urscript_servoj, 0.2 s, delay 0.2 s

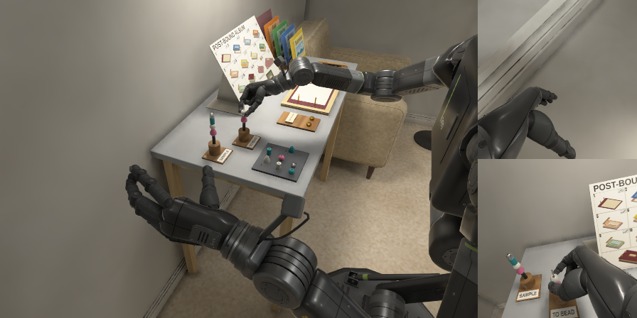R joints 40 40 -36 95 42 -50 73, 602 -179 123, 27 66 -70, 93 -37 0, 6, tips 16 31 125, 16 60 126, 6 44 68, -10 41 60, -21 40 54. L joints -3 35 24 125 45 -23 75, 474 362 336, 76 -65 5, -60 -73 -32, 96, tips 15 12 123, 21 -106 124, 4 -106 125, -13 -107 122, -28 -104 102. Torso joints 317. Base. Camera 221 640 662, 34 -69 -64, -90 -43 -2
servoj([0.6935, 0.6934, -0.6349, 1.6634, 0.7287, -0.8680, 1.2685]) # right
rq_move(239) # right
set_thumb([0.016, 0.031, 0.125]) # right
set_index([0.016, 0.060, 0.126]) # right
set_middle([0.006, 0.044, 0.068]) # right
set_ring([-0.010, 0.041, 0.060]) # right
set_little([-0.021, 0.040, 0.054]) # right
servoj([-0.0565, 0.6135, 0.4130, 2.1758, 0.7839, -0.4010, 1.3173]) # left
rq_move(0) # left
set_thumb([0.015, 0.012, 0.123]) # left
set_index([0.021, -0.106, 0.124]) # left
set_middle([0.004, -0.106, 0.125]) # left
set_ring([-0.013, -0.107, 0.122]) # left
set_little([-0.028, -0.104, 0.102]) # left
set_torso([0.317])
set_base([0.000, 0.000, 0.0000])

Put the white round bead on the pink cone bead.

servoj([0.6845, 0.6916, -0.6354, 1.6599, 0.7231, -0.8589, 1.2674]) # right
rq_move(255) # right
set_thumb([0.016, 0.037, 0.123]) # right
set_index([0.016, 0.055, 0.125]) # right
set_little([-0.020, 0.040, 0.055]) # right
set_base([0.000, 0.000, 0.0001])
